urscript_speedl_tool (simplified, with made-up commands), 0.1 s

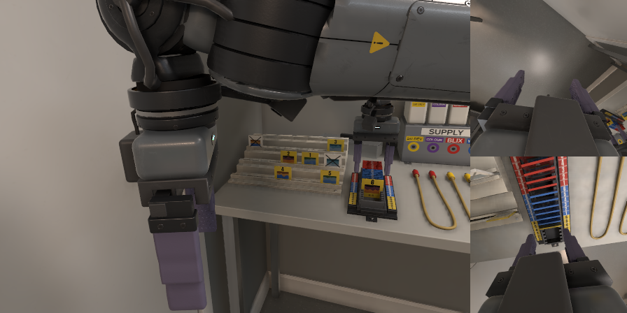R 316 302 703, 0 100 0, 93 0 -38, 57. L -48 176 240, 0 100 0, 2 0 100, 94. Base. Camera 397, -2 34 94, 100 6 0

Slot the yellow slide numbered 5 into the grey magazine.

right: speedl(in_tool([0.065, -0.180, -0.044, 0.00, 0.00, 0.00]), a=5)
right: rq_move(102)
left: speedl(in_tool([0.000, 0.000, 0.000, 0.00, 0.00, 0.00]), a=5)
left: rq_move(0)
set_base([0.000, 0.000, 0.00])
